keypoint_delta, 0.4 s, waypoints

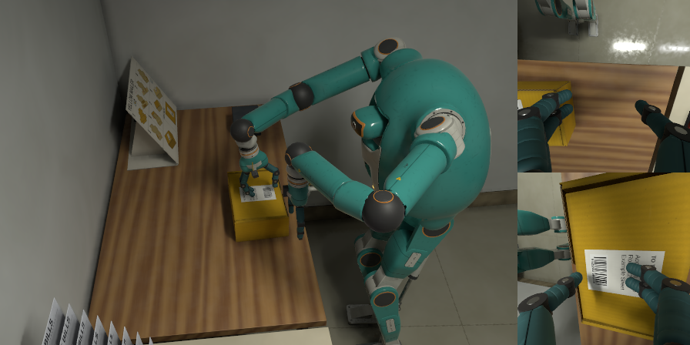R -15 1128 1349, 25 97 2, -96 25 -14, 61, tips 0 -39 145, 12 40 146, -12 39 146. L 84 1071 1127, 0 100 0, 8 0 -100, 90, tips 0 54 146, 12 -53 146, -12 -53 147. Base. Camera 1238, -2 62 78, 100 3 0

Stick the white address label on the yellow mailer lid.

R496504502526492503473506497t500493500i500521499m500522499 L499500500500500495500500504t500500500i500499500m500500500 B500500500
